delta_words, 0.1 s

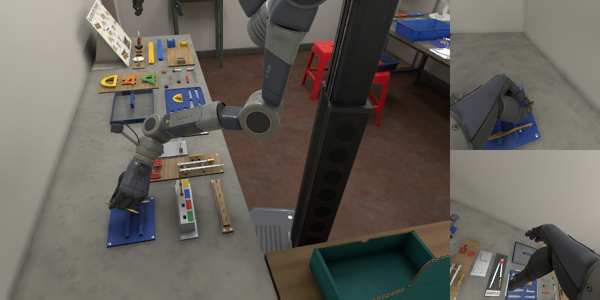R -181 231 907, 0 100 0, -100 0 7, 96, tips 15 -12 123, 21 106 124, 4 106 125, -13 107 122, -28 104 102. L -302 639 572, -63 77 -12, -19 0 98, 0, tips 15 -37 124, 16 -53 126, 7 -44 71, -10 -41 63, -21 -39 57. Base. Camera 700, 0 62 78, 100 0 0

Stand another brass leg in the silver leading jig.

R right 0 L right 14 up 17 away 3 tipaway 1 tipright 6t500498500i500503499m500500500r500500500l500500500 B500500500
